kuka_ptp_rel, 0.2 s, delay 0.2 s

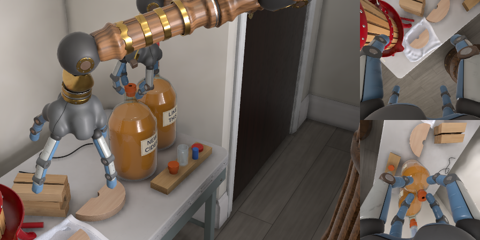R joints -76 -44 74 107 35 -79 64, 524 -538 359, 23 -8 -97, 55 -81 20, 55, tips 0 -37 179, 37 0 179, 0 38 179, -38 0 179. L joints -78 65 104 93 -51 -73 33, 645 -91 417, 17 -17 -97, -55 -84 5, 195, tips 0 110 179, 110 0 179, 0 -110 179, -110 0 179. Torso joints 530. Camera 456 842 1084, -5 -85 -52, -100 5 1

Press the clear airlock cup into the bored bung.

R: PTP_REL {A1 4.33, A2 -3.59, A3 -3.13, A4 1.58, A5 0.93, A6 3.01, A7 -4.93}
R: GRIP(55.3)
L: PTP_REL {A1 0.01, A2 0.07, A3 -0.06, A4 0.09, A5 -0.06, A6 -0.10, A7 -0.03}
SET_torso({t1 -1.2})
